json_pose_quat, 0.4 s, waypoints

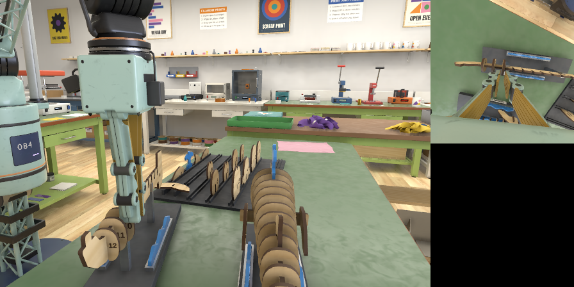R 932 -468 154, 0 0 -100, -26 96 0, 13. Camera 1202 -857 363, -29 93 -22, 95 30 0
{"arm": {"position": [0.932, -0.468, 0.154], "rotation": [0.001, -0.133, 0.991, 0.000], "gripper": 0.013}}

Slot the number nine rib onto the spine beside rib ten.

{"arm": {"position": [0.929, -0.459, 0.194], "rotation": [0.002, -0.133, 0.991, 0.000]}}
